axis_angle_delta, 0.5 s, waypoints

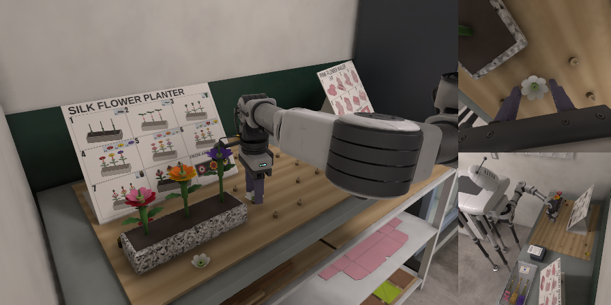R 580 245 39, 0 0 -100, 94 -33 0, 51. Base. Camera 73 671 443, 75 -52 -40, -58 -81 -4

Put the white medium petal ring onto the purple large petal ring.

position: 0.0 0.0 0.0; gripper: 4.4
base: 0.0 0.0 0.0
